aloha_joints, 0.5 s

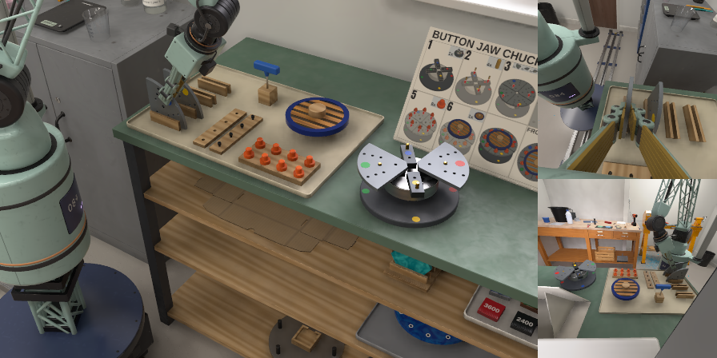R joints -12 26 134 30 51 18, 384 208 105, -49 29 -82, 52 86 0, 8. Torso joints 57. Base. Camera 778 -1314 1025, -7 78 -62, 100 6 -4
[-0.205, 0.455, 2.335, 0.521, 0.896, 0.310, 0.05, 0.057, 0.000, 0.000, 0.000]

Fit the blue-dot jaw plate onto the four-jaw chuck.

[-0.240, 0.381, 2.200, 0.344, 1.064, 0.501, 0.00, 0.057, 0.000, 0.000, 0.000]
